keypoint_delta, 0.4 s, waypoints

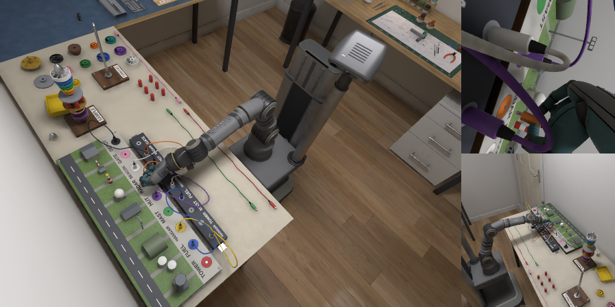R -189 917 470, -81 52 28, -34 -3 -94, 3, tips 15 28 90, 16 48 92, 6 38 53. Base. Camera 987, 11 84 53, 99 -13 0

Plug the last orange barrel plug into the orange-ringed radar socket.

R500504499500501496503501505t500504499i500497498m500500500
